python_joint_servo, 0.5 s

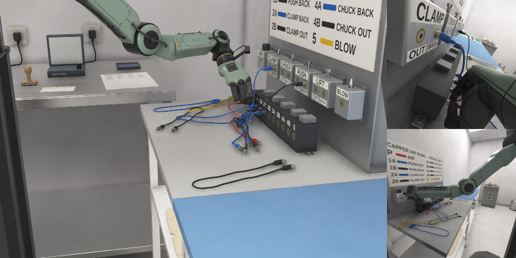R joints -33 40 48 -45 -101 123, 685 191 35, 25 -12 -96, -1 -99 12, 0, tips 20 43 128, 25 66 131, 8 54 76, -13 52 67. Torso joints 708. Base. Camera 219 -1326 477, 17 93 -32, 98 -18 -1
arm.servo_j([-0.570, 0.705, 0.844, -0.781, -1.771, 2.153])
arm.gripper.move(0.000)
arm.move_thumb(0.020, 0.043, 0.128)
arm.move_index(0.025, 0.066, 0.131)
arm.move_middle(0.008, 0.054, 0.076)
arm.move_ring(-0.013, 0.052, 0.067)
torso.move(0.708)
base.move(0.000, 0.000, 0.000)

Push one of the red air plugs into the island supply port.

arm.servo_j([-0.556, 0.765, 0.731, -0.772, -1.721, 2.182])
arm.move_thumb(0.025, 0.064, 0.116)
arm.move_index(0.029, 0.046, 0.117)
arm.move_middle(0.008, 0.054, 0.075)
